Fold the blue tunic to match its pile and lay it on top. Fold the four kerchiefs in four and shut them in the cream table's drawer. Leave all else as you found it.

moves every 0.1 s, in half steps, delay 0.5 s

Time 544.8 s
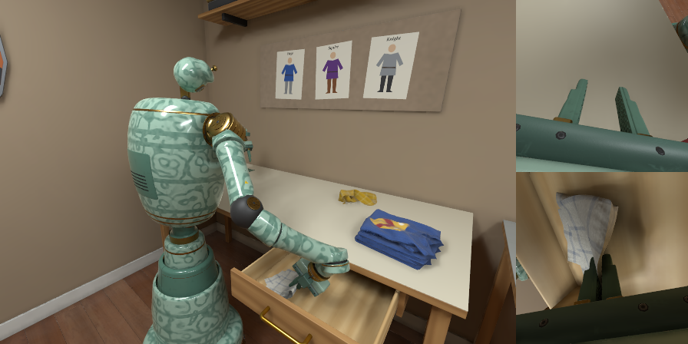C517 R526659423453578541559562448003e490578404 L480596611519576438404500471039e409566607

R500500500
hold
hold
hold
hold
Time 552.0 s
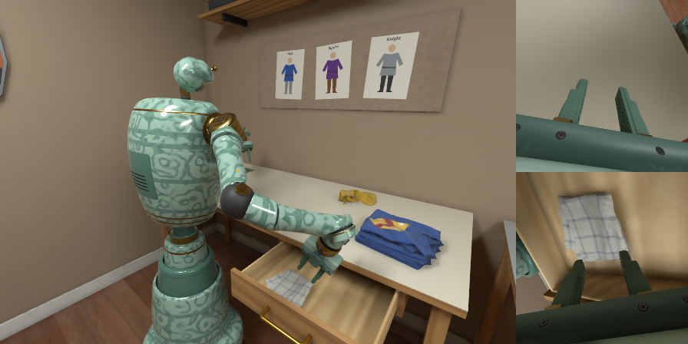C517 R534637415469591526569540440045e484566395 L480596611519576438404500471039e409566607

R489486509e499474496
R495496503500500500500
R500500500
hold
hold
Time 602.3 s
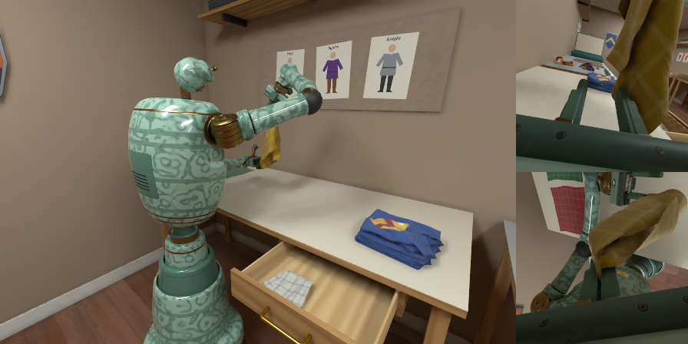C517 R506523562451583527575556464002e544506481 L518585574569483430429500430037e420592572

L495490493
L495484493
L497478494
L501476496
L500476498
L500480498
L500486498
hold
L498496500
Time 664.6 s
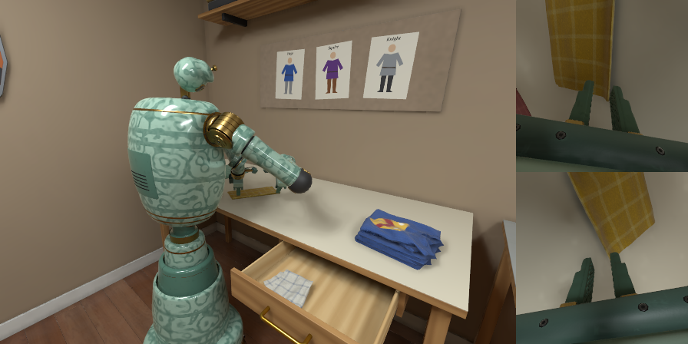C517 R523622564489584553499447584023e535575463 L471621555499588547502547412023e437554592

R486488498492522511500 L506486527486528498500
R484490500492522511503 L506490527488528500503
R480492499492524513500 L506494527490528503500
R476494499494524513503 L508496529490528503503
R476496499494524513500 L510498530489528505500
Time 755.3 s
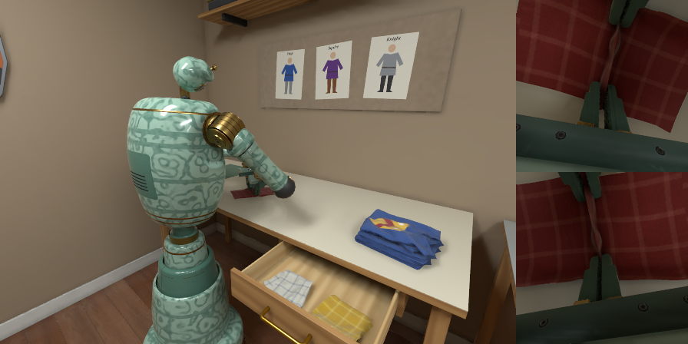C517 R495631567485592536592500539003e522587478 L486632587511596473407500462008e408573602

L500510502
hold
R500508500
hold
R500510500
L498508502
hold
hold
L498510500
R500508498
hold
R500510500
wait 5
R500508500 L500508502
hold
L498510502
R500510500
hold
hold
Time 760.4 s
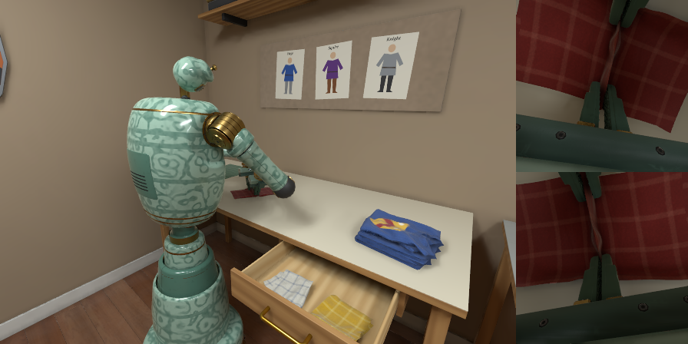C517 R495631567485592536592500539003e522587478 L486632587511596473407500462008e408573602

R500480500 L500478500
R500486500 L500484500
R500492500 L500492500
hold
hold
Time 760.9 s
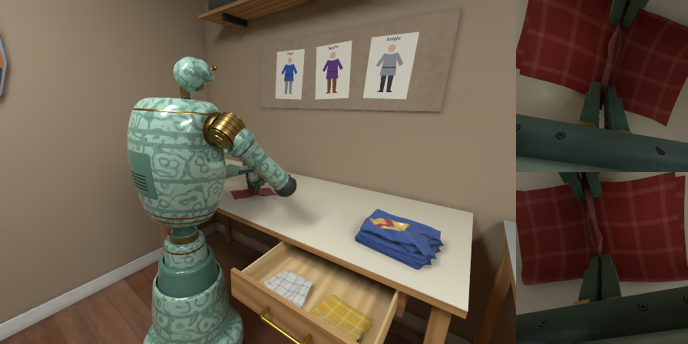C517 R495627567485592536592500539003e524585479 L486627587511596473407500462008e408571604

hold
R498492500 L498492498
R498484500 L498484498
R500476498 L500476500
R500470498 L500470500
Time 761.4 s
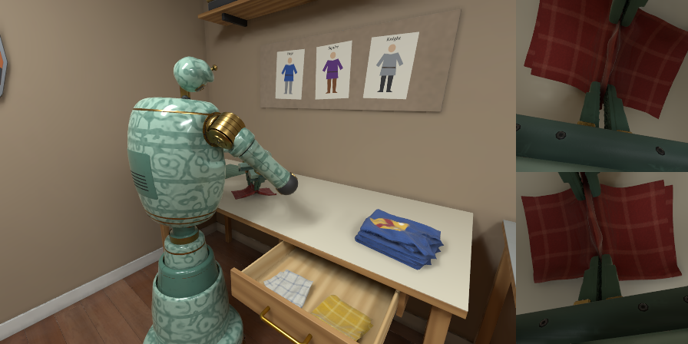C517 R495624567485592536592500539003e525584479 L486624587511596473407500462008e408570605

R498468500 L500468498
R500468500 L498466498
R500468500 L498466500500500498500
R500468500502500500500 L500468498
R498474500 L500474498
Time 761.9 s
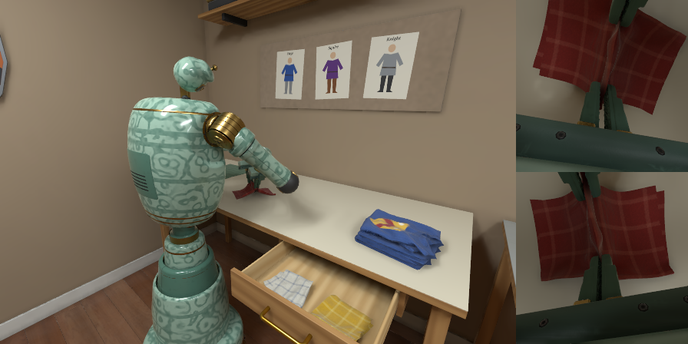C517 R495620567485592536592500539003e526583480 L486620587511596473407500462008e408568606

R500480498 L500480498
hold
R498498500
R498500500
hold
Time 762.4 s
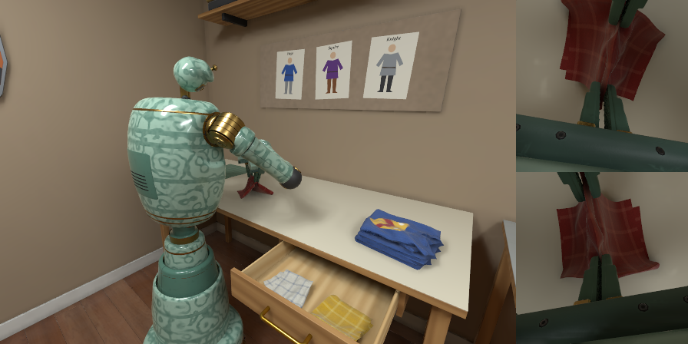C517 R495611567485592537592500539003e529579482 L486611587512596473407501462008e408563608

R500500500500500500525 L498498500498500500500
R497502504496500499500 L498498500494500497500
R495504509494500497532 L500498500488500496500
R494506513492500497500 L500498502484500496500
R494508515492498497505 L498500500485500494500
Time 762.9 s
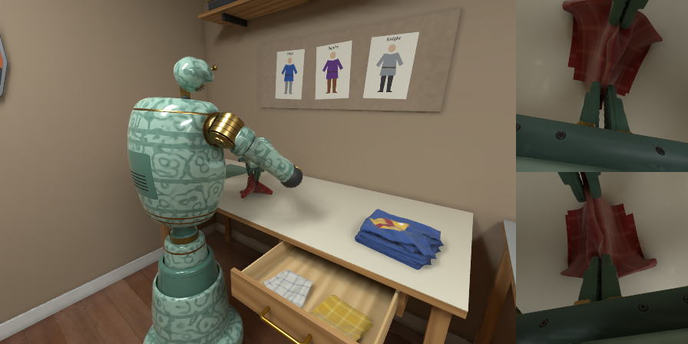C517 R495610567485592536592500539002e530578482 L486610587512596473407501462008e408562609

R492514515492498497500 L498500500487500494500
R492516517492500497506 L500498500489500494500
R491518519492500497500 L500500498490500497500
R491518519493500495505 L500500500490500497500
R492518517493500495500 L500498500491500495500
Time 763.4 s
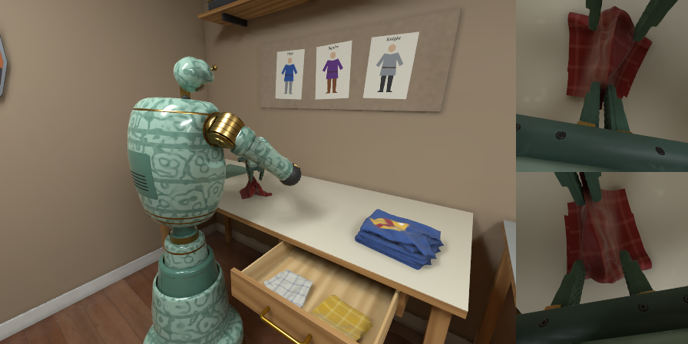C517 R494611569486594532592500539051e529577486 L486610587514592465407500462008e406564609

R492518517492500497500 L498498500491500495500
R494512511
L500500500498500500500
L500500498
hold
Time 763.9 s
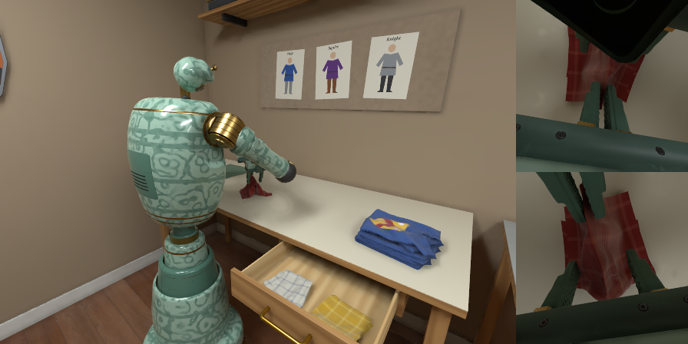C517 R492616574489596525592500540062e525577494 L486610587518587455407500462008e404566608

R498498500
hold
hold
R498498500
hold
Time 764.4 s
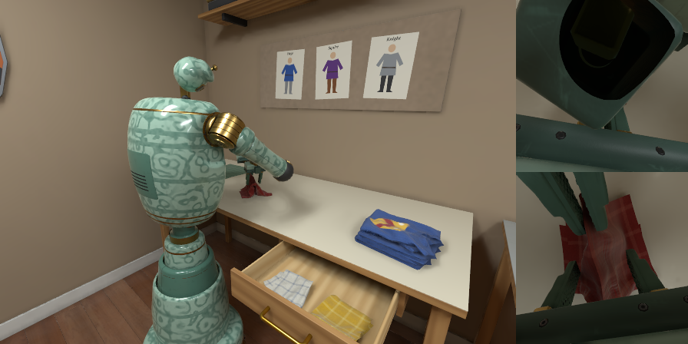C517 R491618576490597522592500540062e523577498 L486610587519586452407500462008e403567608

hold
R503486492502500500500 L500498500
R506470487506502501500 L500496500
R509454479508502503500e520492475 L500494498500498500500
R512444471510500503500 L498492498
R517444466510498503500 L498488498502498500500
R519450464509498505497 L503484496502496502500
R526460459509494505500 L505474493504492503500
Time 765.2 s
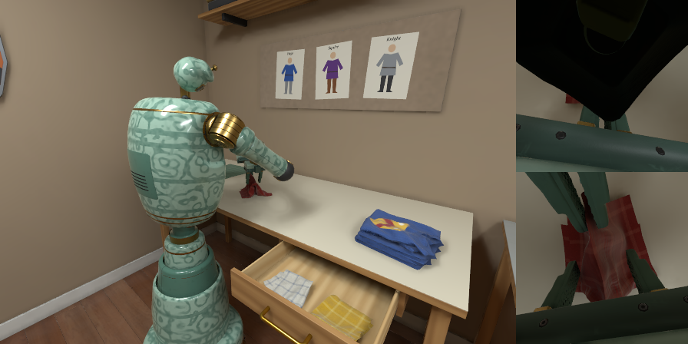C517 R491616576490597523592500540062e523576498 L486610587519586452407500462008e403567608

R533474452509488505497 L505464491508490503500
R538480447509486507500 L507458491507490505500
R538480447509484507497 L508458489507490505500
R540482447509486505500e515496425 L508458487507490505500
R540482447509486505497e511494425 L508456489507490505500
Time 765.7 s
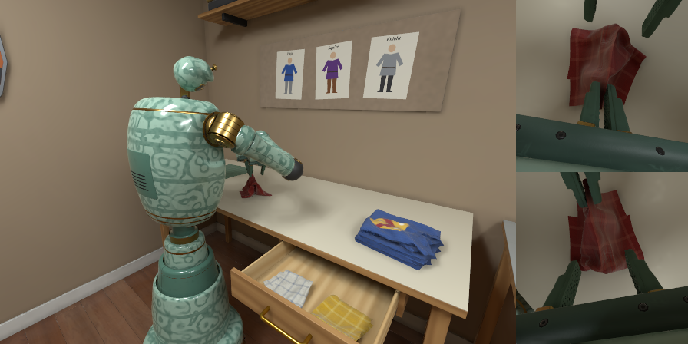C517 R496601566486593533591500541059e533572485 L487606586520587454409500459008e403565609

R538482449507486505500e508488428 L508456489507490505500
R539484451507486505500 L510452487507490505500
R538490459507488505500 L510448485506488503500
R539496469505488505495 L512442484504488503500
R538502475504490503500 L517436482502488502500
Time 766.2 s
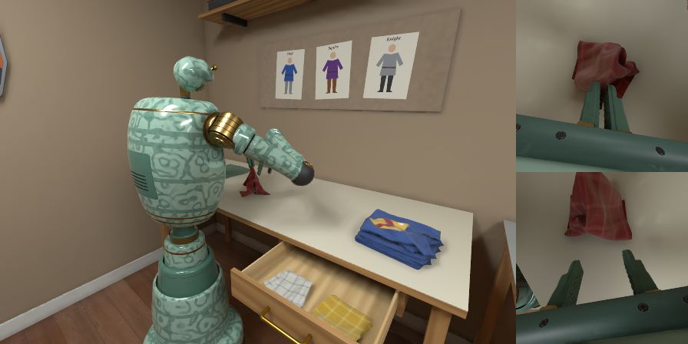C517 R506596553477589538585500552050e537571468 L489595584521590463413499450008e405558611

R537504479502490502497 L517434482502488502500
R539504479502490502500 L517434480500488500500
R539504479504490503500 L517434480500488500500
R537504479504490503500 L517434482502488500500
R537504479502490502495 L517432480502488502500
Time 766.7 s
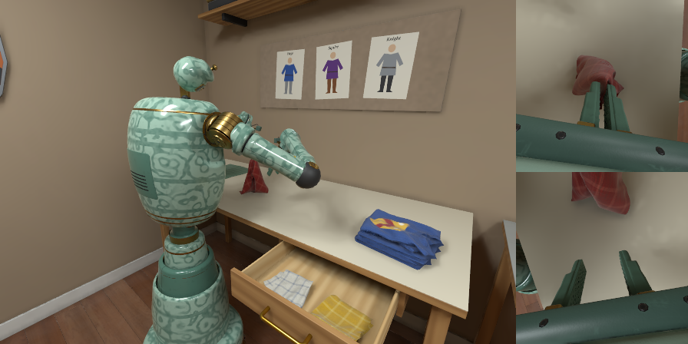C517 R517593542468586541578500562045e539567451 L492581580521593470419500441008e410548613

R539504479502490502500 L517432480500488502500
R535504481504490503500 L517438482500488500500
R529502484504492503500 L512448486500490500500
R520500489 L508462489500492500500
R509500493500498500500 L505480495
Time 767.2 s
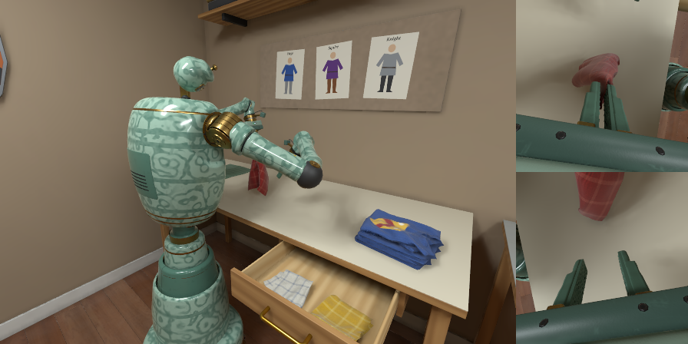C517 R529595535461583539571500571037e539564444 L497561575524594475428500431002e418531611

hold
R500500500
hold
hold
hold
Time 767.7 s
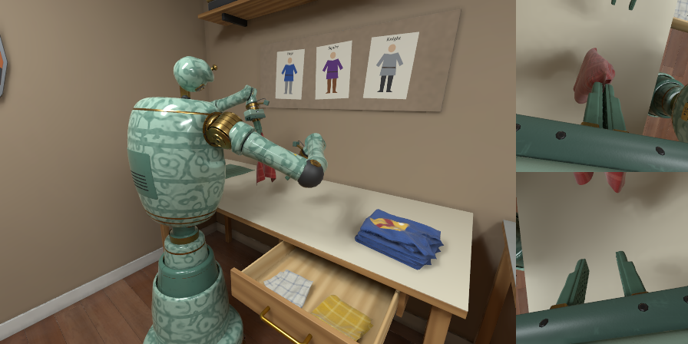C517 R536595532457582539567500574037e539563443 L500550571525594477434499425002e422522609

hold
hold
hold
hold
hold
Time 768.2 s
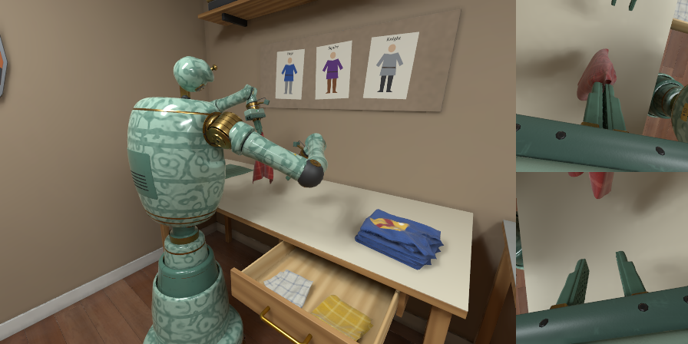C517 R536596532457582538566500575037e539563443 L501549571526594477434499425002e422521608

hold
hold
hold
hold
hold
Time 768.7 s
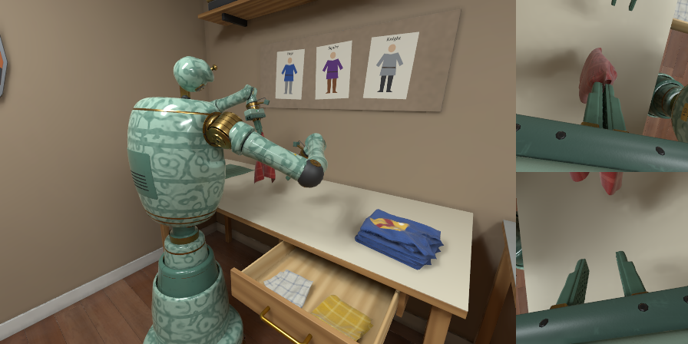C517 R536596532457582538566500575037e539563443 L501549571526594477434499425002e422521608

hold
hold
hold
hold
hold
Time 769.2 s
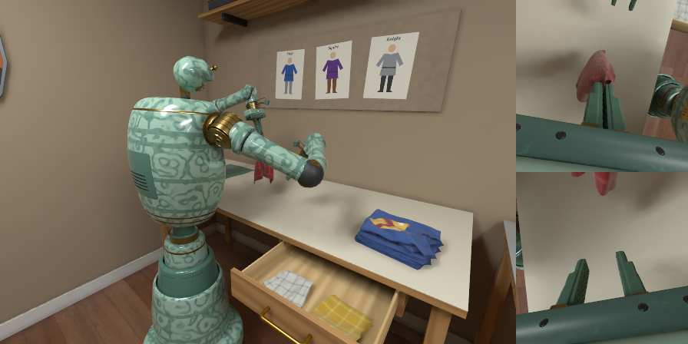C517 R536596532457582538566500575037e539563443 L501549571526594477434499425002e422521608

hold
hold
hold
hold
hold
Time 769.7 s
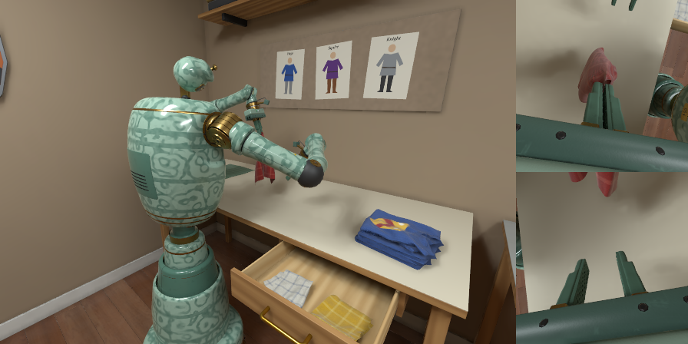C517 R536596532457582538566500575037e539563443 L501549571526594477434499425002e422521608

L494512503502500500500
R500500500498500498500 L487526508
R500500502495500495500 L480540515e480536515
R499498504495500493500 L475550521e473546518
R497498506495500493500 L473554522
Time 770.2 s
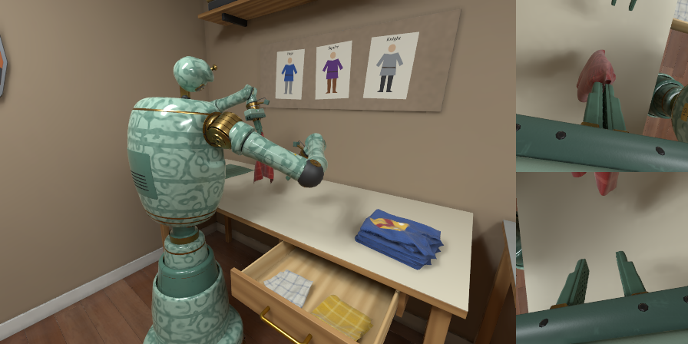C517 R536596532457582538566500575037e539563443 L501549571526594477434499425002e422521608

R495500507495500493500 L470552524500498498500
R493498509495498493500 L468550528498498498500
R491498509495500493500 L466548529498500498500
R491500509493500493500 L466546529498500498500
R493500509493500493500 L466546528498500498500
